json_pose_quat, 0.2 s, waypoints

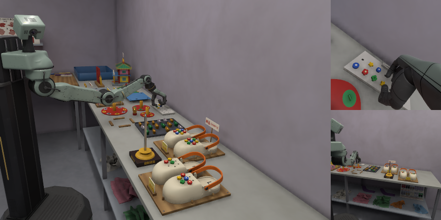R 675 598 32, 0 0 -100, 87 50 0, 13, tips 22 33 129, 23 79 131, 8 52 89, -13 48 80. Base. Camera 883 -1312 667, -8 94 -33, 99 9 4
{"arm": {"position": [0.675, 0.598, 0.032], "rotation": [0.000, 0.500, 0.866, 0.002], "gripper": 0.013, "thumb": [0.022, 0.033, 0.129], "index": [0.023, 0.079, 0.131], "middle": [0.008, 0.052, 0.089], "ring": [-0.013, 0.048, 0.080]}, "base": [0.000, 0.000, 0.000]}

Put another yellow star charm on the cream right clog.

{"arm": {"position": [0.675, 0.598, 0.030], "gripper": 0.014, "thumb": [0.022, 0.034, 0.129], "index": [0.024, 0.079, 0.131], "middle": [0.008, 0.053, 0.089], "ring": [-0.013, 0.049, 0.079]}}
